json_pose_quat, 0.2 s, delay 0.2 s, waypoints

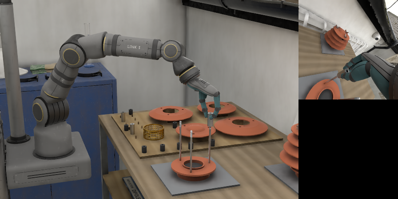R 498 -363 193, 6 -1 -100, 64 -77 5, 8, tips 13 30 106, 19 52 107, 3 49 106. Base. Camera -35 -1578 628, 26 92 -28, 96 -28 -1
{"arm": {"position": [0.498, -0.363, 0.193], "rotation": [0.016, 0.939, 0.342, 0.028], "gripper": 0.008, "thumb": [0.013, 0.030, 0.106], "index": [0.019, 0.052, 0.107], "middle": [0.003, 0.049, 0.106]}, "base": [0.000, 0.000, 0.000]}

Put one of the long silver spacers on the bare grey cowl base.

{"arm": {"position": [0.498, -0.363, 0.133], "rotation": [-0.042, 0.930, 0.340, 0.132], "gripper": 0.000, "thumb": [0.013, 0.042, 0.102], "index": [0.018, 0.048, 0.106], "middle": [0.004, 0.043, 0.103]}, "base": [0.000, -0.001, 0.000]}
